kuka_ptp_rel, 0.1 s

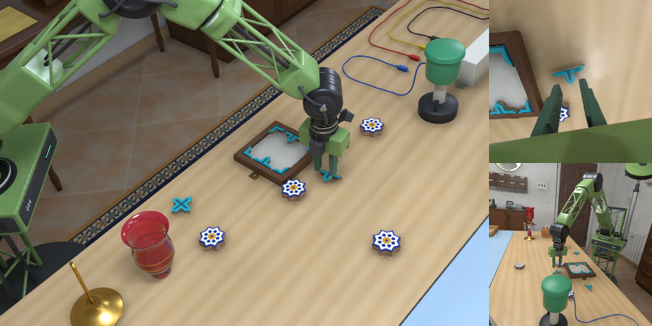R joints 3 49 89 0 42 -60, 951 -43 37, 0 0 -100, 84 -55 0, 31. Torso joints 547. Base. Camera 896 -1097 1098, -10 72 -69, 99 1 -13

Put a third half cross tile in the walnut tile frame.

PTP_REL {A1 0.04, A2 0.52, A3 0.24, A4 0.00, A5 -0.73, A6 -0.05}
